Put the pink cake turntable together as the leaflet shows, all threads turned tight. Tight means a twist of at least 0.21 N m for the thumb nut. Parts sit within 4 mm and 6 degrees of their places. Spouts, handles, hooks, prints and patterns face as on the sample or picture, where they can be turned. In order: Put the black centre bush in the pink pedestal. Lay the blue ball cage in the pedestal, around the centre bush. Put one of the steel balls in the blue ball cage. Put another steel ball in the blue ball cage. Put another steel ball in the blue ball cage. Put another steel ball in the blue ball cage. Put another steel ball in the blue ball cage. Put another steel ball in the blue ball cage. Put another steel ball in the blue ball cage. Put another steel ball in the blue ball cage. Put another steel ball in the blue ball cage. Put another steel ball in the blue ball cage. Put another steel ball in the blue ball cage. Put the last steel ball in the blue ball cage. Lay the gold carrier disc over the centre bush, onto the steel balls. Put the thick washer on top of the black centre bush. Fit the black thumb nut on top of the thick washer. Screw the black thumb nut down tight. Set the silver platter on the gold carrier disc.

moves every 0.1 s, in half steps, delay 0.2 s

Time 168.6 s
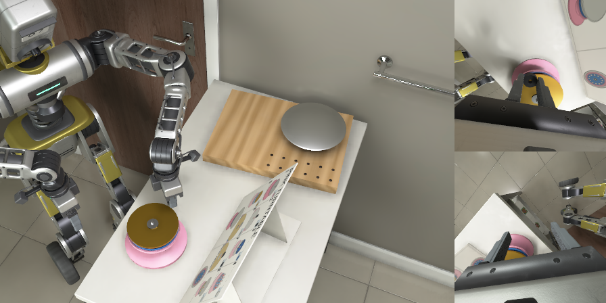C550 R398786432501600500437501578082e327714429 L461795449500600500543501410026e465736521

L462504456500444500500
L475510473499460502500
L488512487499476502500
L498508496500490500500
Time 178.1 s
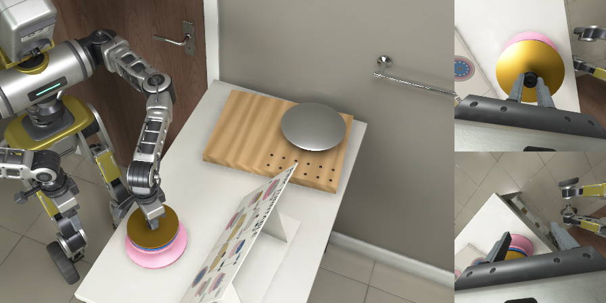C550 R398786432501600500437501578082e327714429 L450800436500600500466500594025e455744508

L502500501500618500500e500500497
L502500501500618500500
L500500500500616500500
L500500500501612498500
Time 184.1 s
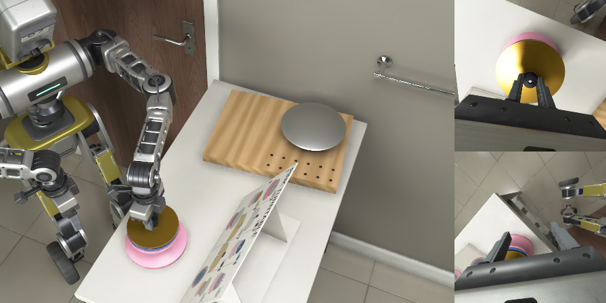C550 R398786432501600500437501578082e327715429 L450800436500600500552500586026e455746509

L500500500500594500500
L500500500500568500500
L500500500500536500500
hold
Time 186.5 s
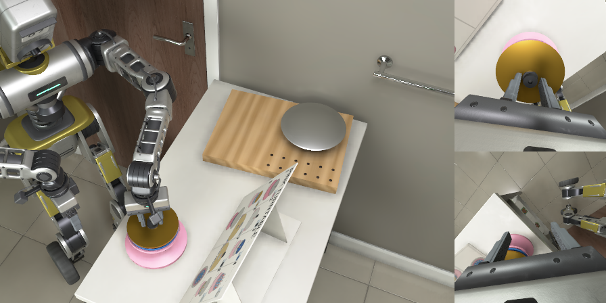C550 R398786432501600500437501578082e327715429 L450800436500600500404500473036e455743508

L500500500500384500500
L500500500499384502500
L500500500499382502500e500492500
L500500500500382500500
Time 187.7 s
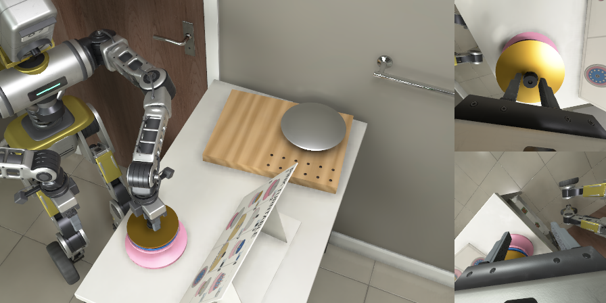C550 R398785432501600500437501578082e327714429 L450800436500600500556500417031e454740508

L500500500500618500500
L500500500500616500500
L500500500500616500500e500502500
L500500500500618500500
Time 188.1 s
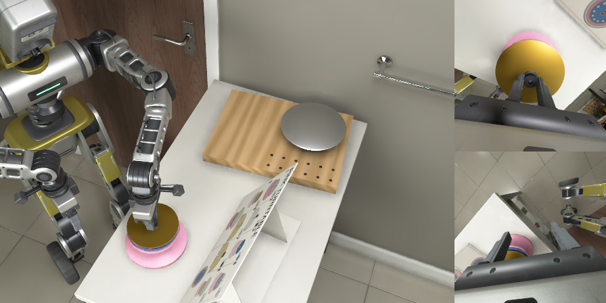C550 R398786432501600500437501578082e327714429 L450800436500600500476500403026e454742508

L500500500500618500500
L500500500500618500500
L500500500500618500500e500502500
L500500500500616500500
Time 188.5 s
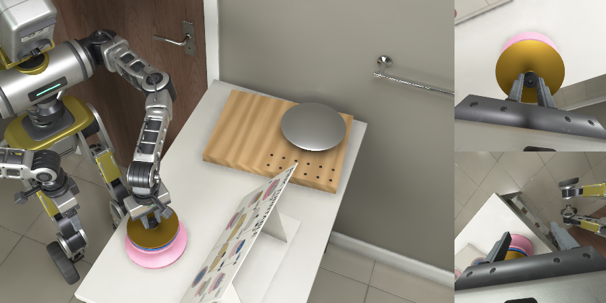C550 R398786432501600500437501578082e327715429 L450800436500600500410500457026e455743508

L500500500500616500500
L500500500500618500500e498498499
L500500500500618500500
L500500500500618500500
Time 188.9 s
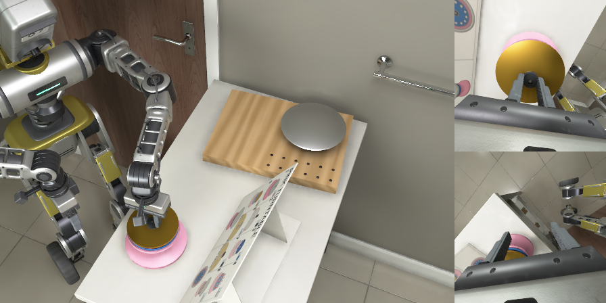C550 R398786432501600500437501578082e327714429 L450801436500600500410500543026e455744508

L500500500500618500500
L500500500500616500500e500502503
L500502500500616500500
L500502500500618500500
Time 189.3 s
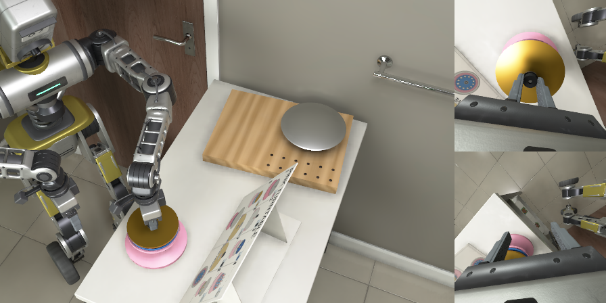C550 R398786432501600500437501578082e327714429 L450801436500600500477500597026e455745508

L500502500500618500500e502502504
L500502500500618500500
L500502500500614500500
L500500500499592502500e503500503
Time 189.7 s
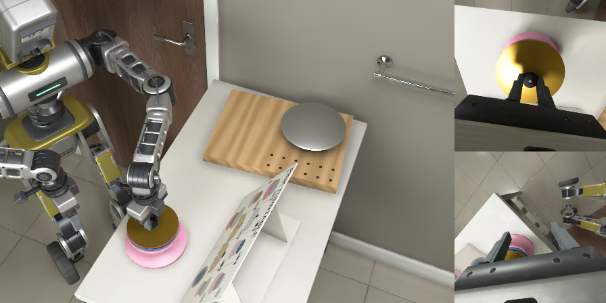C550 R398785432501600500437501578082e327715430 L450801436500600500561500579026e455745508

L500500500499566502500
L500500500500536500500
hold
hold
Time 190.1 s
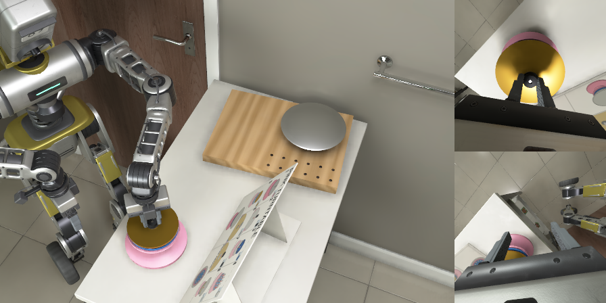C550 R398786432501600500437501578082e327714429 L450801436500600500598500522026e455746508

L500500500500476500500
L500500500500446500511
L500500500500416500500e500498503
L500500500500396500500
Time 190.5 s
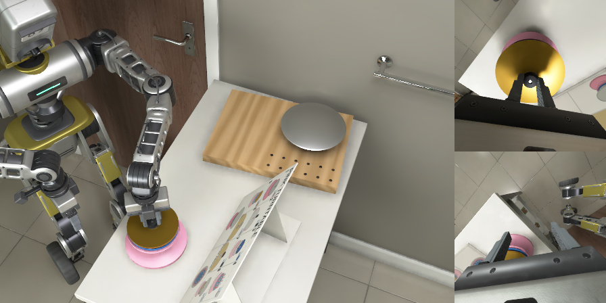C550 R398786432501600500437501578082e327714429 L450801436500600500597500524026e455746508

L500500500500386500500e500496503
L499500502500382500500
L500500500500382500500e500494503
L500500500500384500500
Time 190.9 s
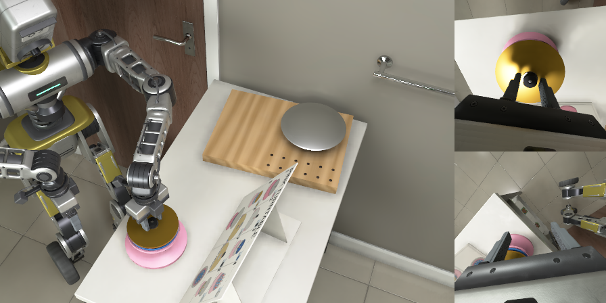C550 R398786432501600500437501578082e327714429 L450801436500600500556500583037e455746508

L500500500500384500500
L500500500500384500500e498494499
L500500500500382500500
L500498500500382500500
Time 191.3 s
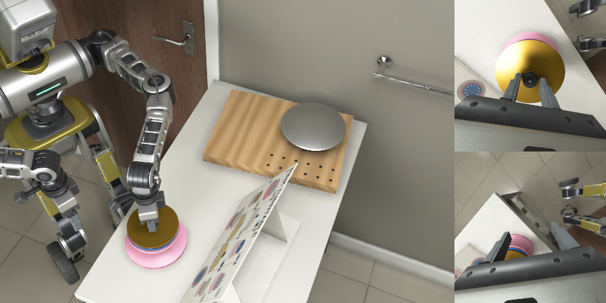C550 R398786432501600500437501578082e327714429 L450801436500600500471500596037e455745508

L500500500500384500500e498494499
L500502500500384500500
L500500500500382500500
L500500500500382500500e498496499
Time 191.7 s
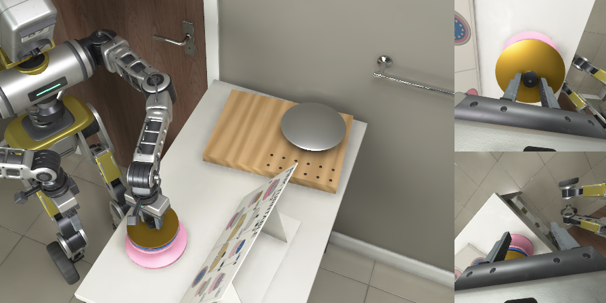C550 R398786432501600500437501578082e327714429 L450801436500600500408500538037e455744508

L500500500500384500500
L500500500500384500500
L500500500500382500500e499492502
L500500500500382500500
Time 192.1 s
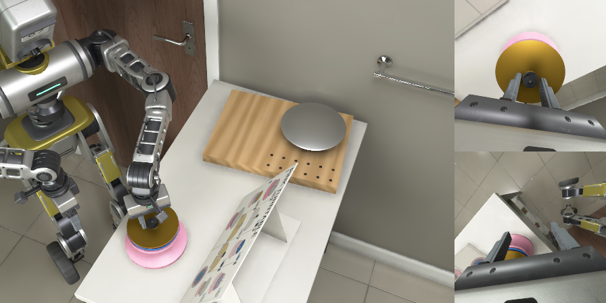C550 R398786432501600500437501578082e327714429 L450801436500600500412500453037e454743508

L500498500499384502500
L500500500500384500500e499492504
L502500501500382500500
L500500500500386500500
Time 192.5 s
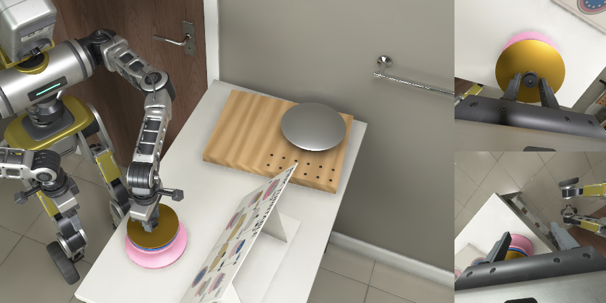C550 R398786432501600500437501578082e327714429 L450801436500600500492500400037e454741508

L500500500500408500500
L500500500500438500500
L500500500500488500500e499492502
L500500500500540500477
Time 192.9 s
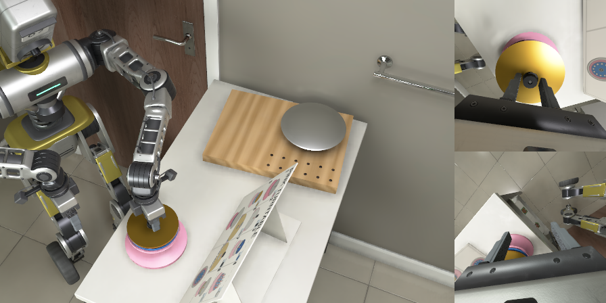C550 R398786432501600500437501578082e327714429 L450801436500600500563500422037e454741508

L498500499500580500500
L500502500500606500500
L500502500500616500500
L500502500500616500500e500502500
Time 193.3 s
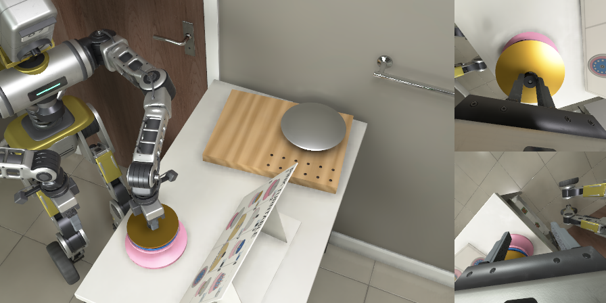C550 R398786432501600500437501578082e327714429 L450801436500600500531500405025e454741508

L499502502500616500500
L499502502500618500500
L499502502500618500500
L499502502500618500500e502502501
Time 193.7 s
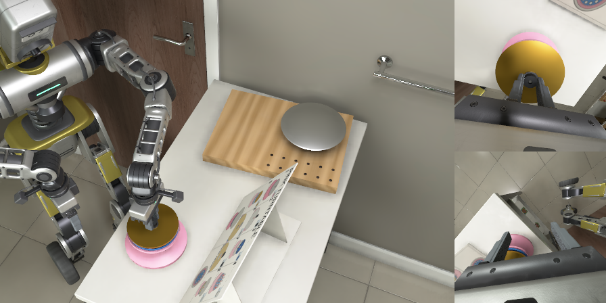C550 R398786432501600500437501578082e327715429 L450801436500600500455500410025e454742508

L499502502500618500500
L499502502500618500500
L500502503500618500500e503504500
L500502503500618500500
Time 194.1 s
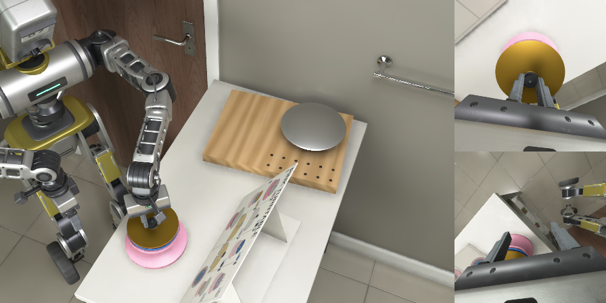C550 R398786432501600500437501578082e327715429 L450801436500600500402500479025e455743508

L500502503500616500500
L502502501500616500500e500502497
L502502501500618500500
L502502501500618500500
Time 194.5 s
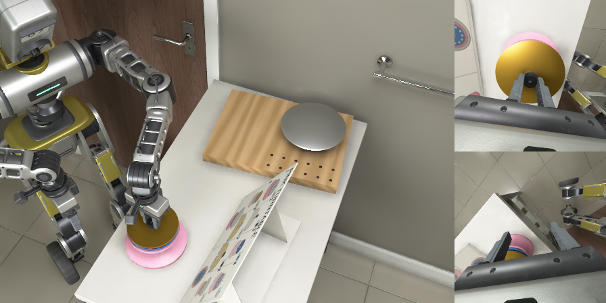C550 R398786432501600500437501578082e327714429 L450801436500600500422500562025e455745509

L502502501500618500500
L502502501500618500500e500498500
L502502501500616500500
L502502501500616500500
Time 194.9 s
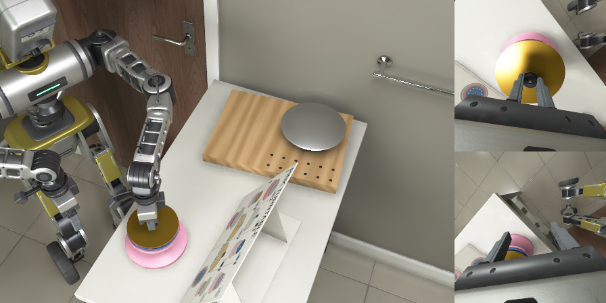C550 R398786432501600500437501578082e327715429 L450801436500600500499500600025e455746508

L502502501498618499500
L500502500498614499500e502498501
L500502500500592500500
L500502500500568500500
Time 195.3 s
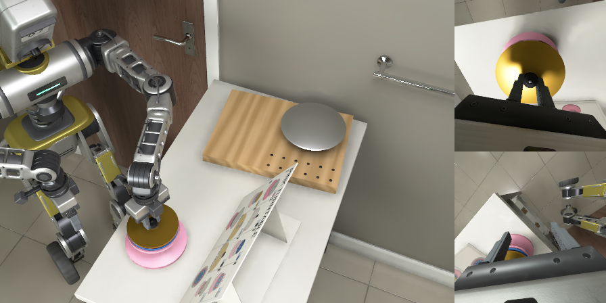C550 R398786432501600500437501578082e327714429 L450801436500600500577500564025e455746508

L500502500500538500500
L500502500500516500500
hold
hold
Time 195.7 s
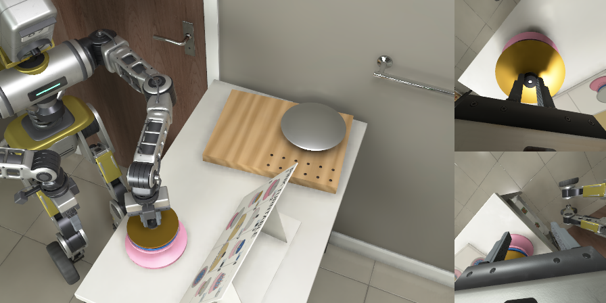C550 R398786432501600500437501578082e327714429 L450801436500600500598500520025e455746508

L500502500500504500519
hold
hold
hold
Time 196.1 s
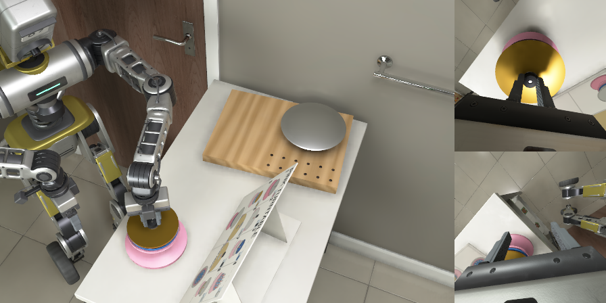C550 R398786432501600500437501578082e327714429 L450801436500600500598500518025e455746508

L502496501500502500500
L503486503
L508474507
L526466522498498499500
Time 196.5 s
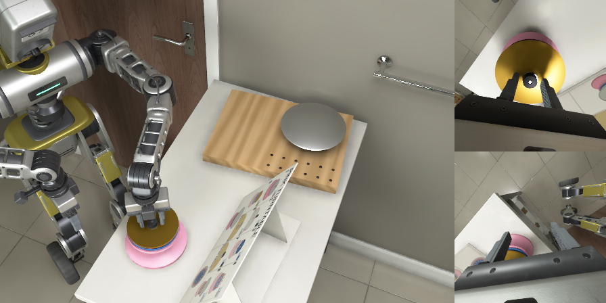C550 R398786432501600500437501578082e327714429 L450801436500600500599500517044e455746508

L550466541500494497506
L572478557501488496500
L583496567501482493500e551486563
L587504571501476490500
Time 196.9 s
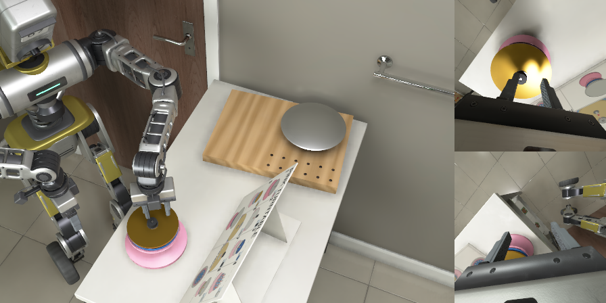C550 R398786432501600500437501578082e327714429 L456794441501600500598499518044e460743514

L587506571501472487500
L590508570501468487500
L590508570499464486500
L589508572498462485500e527496563
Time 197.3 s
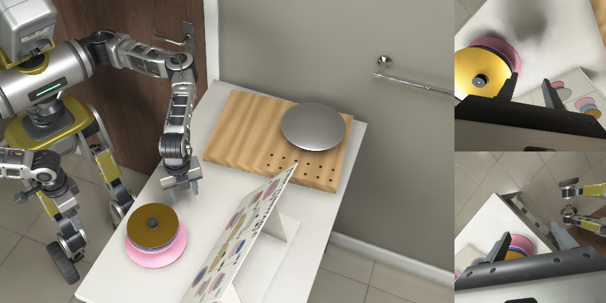C550 R398786432501600500437501578082e327715429 L475794456508600501593492535050e471741528

L589506572496464483500e523494562
L590506570496464483500e518500561
L588508569496464483500e515506556
L588508569493464483500e512504556
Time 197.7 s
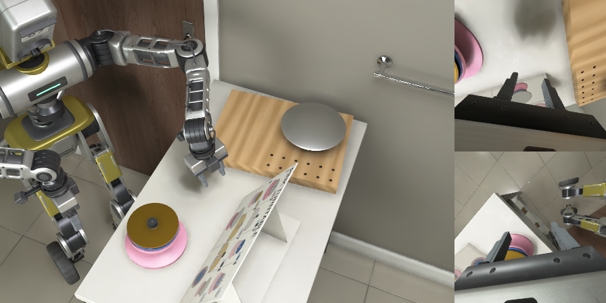C550 R398786432501600500437501578082e327715429 L497796474521598503576482562050e478741546

L589508572492466482500
L589506572492466482500
L588506569490466484500
L590506570489466482500
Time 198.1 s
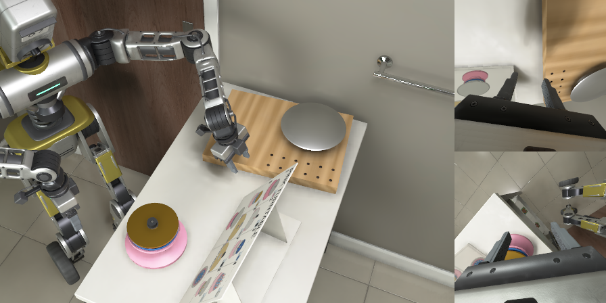C550 R398786432501600500437501578082e327714429 L514798488531595504557478579050e480742556

L589506572489466482500
L587506571486466483500e501506535
L588506569486468483500e498504533
L588506569486468483500e499508523
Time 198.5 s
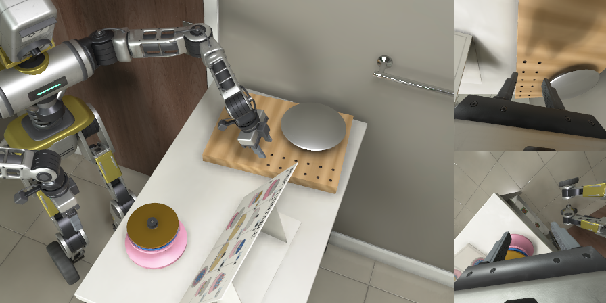C550 R398786432501600500437501578082e327714429 L534799504541591506531479593050e481745565

L587506571485468481500
L587504571485472481500
L587506571485474484500
L579506564488478487500
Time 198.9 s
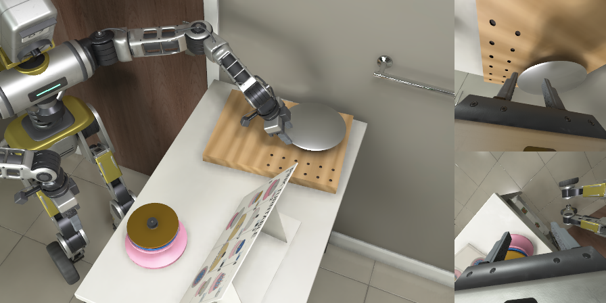C550 R398786432501600500437501578082e327715430 L556801521553585508502490599050e480748572

L567506554491484489500
L548504536494490492500
L530502521497496495500
L515500510498498499500
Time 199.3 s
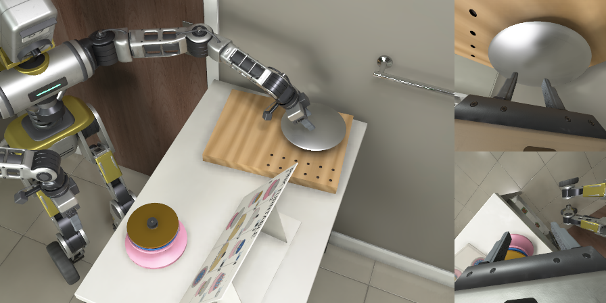C550 R398786432501600500437501578082e327715430 L571802534558581509487498599050e481750571

hold
hold
hold
hold
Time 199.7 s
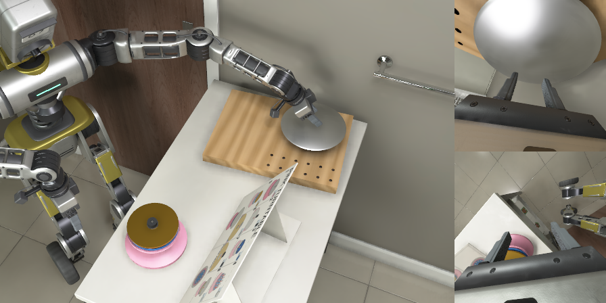C550 R398786432501600500437501578082e327715430 L575802537559580509485500599050e481751569

L498510499
L498518499
L498526499
L497530497
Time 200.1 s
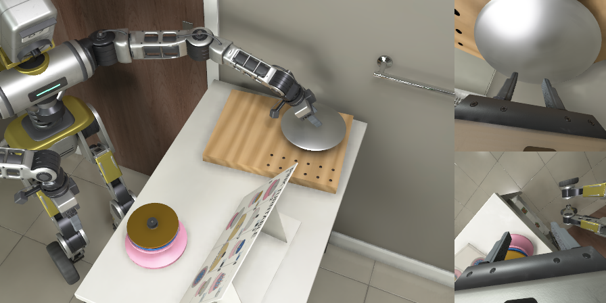C550 R398786432501600500437501578082e327715430 L575803537559580509485500599050e481751569

L498526499
L498522499
L497522500500500500500
L490528499e501502508
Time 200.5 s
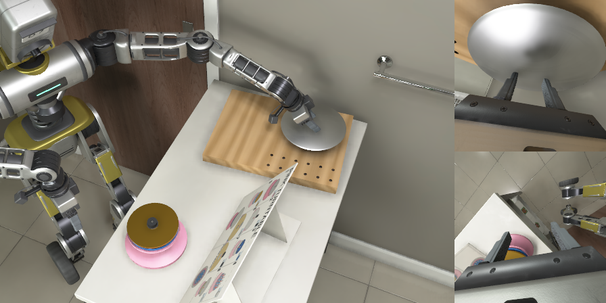C550 R398786432501600500437501578082e327715430 L575808536560580509485500599050e481754568

L474530496e497496524
L453530493e497496540
L443530493e496492544
L444530494e494494537
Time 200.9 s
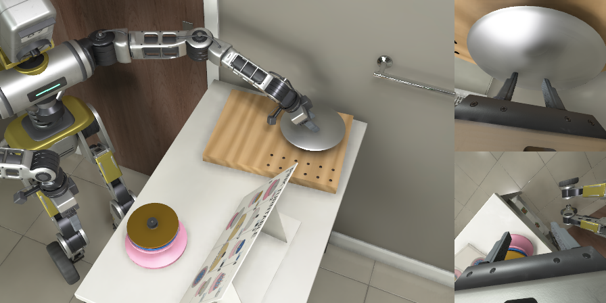C550 R397785432501600500437501578082e327715429 L573808536562578509485500599050e481753571

L456530496e495500527
L467530498
L479530500
hold
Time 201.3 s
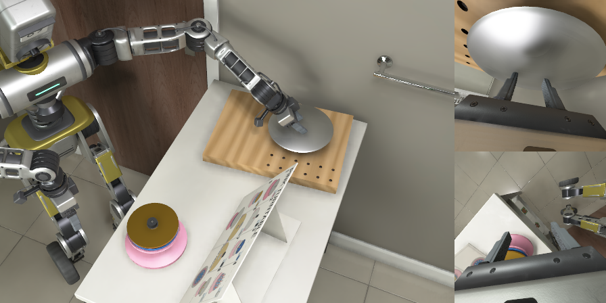C550 R397785432501600500437501578082e327715429 L563808534563577509485500599050e479751579

hold
L483530501
L472530499
L457530497
